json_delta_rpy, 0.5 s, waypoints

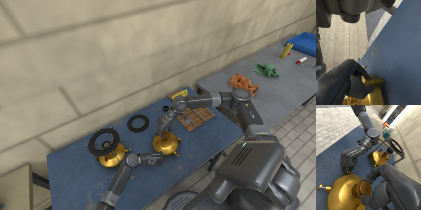R 436 -53 166, 0 0 -100, 11 99 0, 36, tips 14 21 124, 24 70 126, 6 73 126, -10 41 58, -21 40 53. L 372 26 49, 38 -60 -71, 81 58 -6, 0, tips 15 -37 124, 16 -58 125, 7 -45 63, -10 -43 56, -22 -42 51. Base. Camera 39 205 939, 59 -33 -74, -54 -84 -5

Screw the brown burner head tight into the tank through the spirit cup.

{"right": {"position": {"x": -0.2, "y": -0.2, "z": -0.3}, "rotation": {"roll": 0.0, "pitch": 0.0, "yaw": -46.2}, "grip": 0.22, "thumb": {"thumb_x": 2.4, "thumb_y": 11.6, "thumb_z": -2.0}, "index": {"index_x": -0.9, "index_y": -6.3, "index_z": -1.0}, "middle": {"middle_x": -0.1, "middle_y": -7.0, "middle_z": -2.1}, "ring": {"ring_x": -0.5, "ring_y": 1.6, "ring_z": -1.9}, "little": {"little_x": -0.2, "little_y": 1.6, "little_z": -1.7}}, "left": {"position": {"x": 0.0, "y": 0.0, "z": 0.5}, "thumb": {"thumb_x": -0.5, "thumb_y": -12.0, "thumb_z": -4.0}, "index": {"index_x": 1.6, "index_y": 10.7, "index_z": -3.9}, "middle": {"middle_x": 0.0, "middle_y": -0.1, "middle_z": 0.0}, "ring": {"ring_x": -0.1, "ring_y": -0.2, "ring_z": -0.1}, "little": {"little_x": 0.6, "little_y": 0.4, "little_z": 0.0}}, "base": {"forward": 0.0, "left": -0.4, "turn_left": 0.0}}
